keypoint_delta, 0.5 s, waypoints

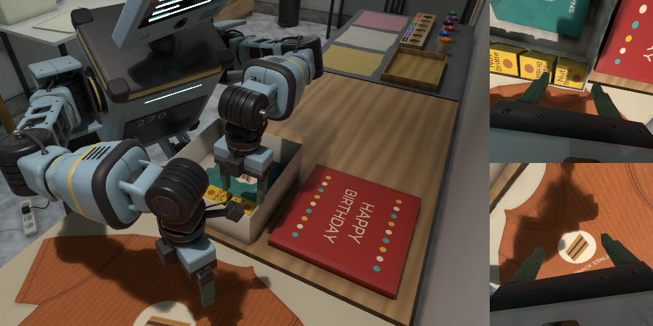R -95 562 370, -1 100 1, 58 1 -82, 100. L -5 550 569, -1 100 -1, 87 0 -50, 74. Base. Camera 683, 0 64 77, 100 0 0

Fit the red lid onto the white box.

R499499500500502498503500500 L550490500503500485497500515 B500500500
